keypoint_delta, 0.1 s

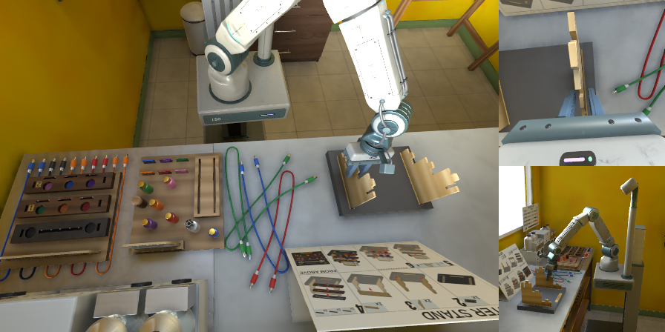R 331 637 254, 1 98 -21, -100 0 -7, 24. Base. Camera 740, 1 92 40, 100 -1 0

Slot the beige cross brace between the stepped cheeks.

R499476503501500500501500500 B500500500
